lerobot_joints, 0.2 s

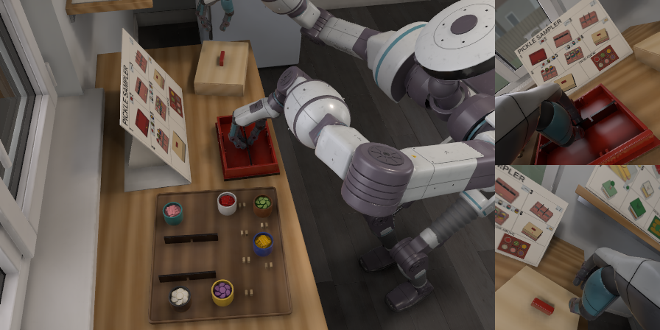R joints 37 68 45 116 58 -105 28, 541 -670 169, 6 -3 -100, 88 -48 7, 27, tips 22 34 153, 30 82 155, 6 82 154. L joints 146 6 -101 113 62 -76 98, 616 -252 41, 9 -2 -100, -96 28 -9, 3, tips 21 -47 153, 30 -70 155, 6 -70 155. Torso joints 279. Base. Camera 1027 670 1102, -27 -59 -76, -91 41 0
{"right_j1.pos": 36.6, "right_j2.pos": 68.1, "right_j3.pos": 44.9, "right_j4.pos": 115.7, "right_j5.pos": 58.1, "right_j6.pos": -105.1, "right_j7.pos": 27.7, "right_grip.pos": 23, "right_thumb_x.pos": 21.7, "right_thumb_y.pos": 34.1, "right_thumb_z.pos": 152.7, "right_index_x.pos": 29.7, "right_index_y.pos": 81.9, "right_index_z.pos": 154.6, "right_middle_x.pos": 5.8, "right_middle_y.pos": 82.0, "right_middle_z.pos": 154.1, "left_j1.pos": 146.2, "left_j2.pos": 6.4, "left_j3.pos": -101.5, "left_j4.pos": 113.3, "left_j5.pos": 61.5, "left_j6.pos": -76.3, "left_j7.pos": 98.3, "left_grip.pos": 2, "left_thumb_x.pos": 21.2, "left_thumb_y.pos": -46.6, "left_thumb_z.pos": 153.1, "left_index_x.pos": 29.9, "left_index_y.pos": -69.9, "left_index_z.pos": 154.7, "left_middle_x.pos": 5.5, "left_middle_y.pos": -70.0, "left_middle_z.pos": 154.6, "t1.pos": 278.7, "forward.pos": 0.0, "left.pos": 0.0, "turn_left.pos": 0.0}

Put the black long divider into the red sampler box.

{"right_j1.pos": 36.6, "right_j2.pos": 68.1, "right_j3.pos": 44.9, "right_j4.pos": 115.7, "right_j5.pos": 58.1, "right_j6.pos": -105.1, "right_j7.pos": 27.7, "right_grip.pos": 23, "right_thumb_x.pos": 21.8, "right_thumb_y.pos": 33.9, "right_thumb_z.pos": 152.7, "right_index_x.pos": 29.6, "right_index_y.pos": 82.2, "right_index_z.pos": 154.6, "right_middle_x.pos": 5.8, "right_middle_y.pos": 83.0, "right_middle_z.pos": 154.3, "left_j1.pos": 146.2, "left_j2.pos": 6.4, "left_j3.pos": -101.5, "left_j4.pos": 113.3, "left_j5.pos": 61.6, "left_j6.pos": -76.3, "left_j7.pos": 98.3, "left_grip.pos": 6, "left_thumb_x.pos": 21.2, "left_thumb_y.pos": -43.5, "left_thumb_z.pos": 153.1, "left_index_x.pos": 30.0, "left_index_y.pos": -73.2, "left_index_z.pos": 154.7, "left_middle_x.pos": 5.5, "left_middle_y.pos": -73.2, "left_middle_z.pos": 154.7, "t1.pos": 278.7, "forward.pos": -0.1, "left.pos": 0.1, "turn_left.pos": 0.0}
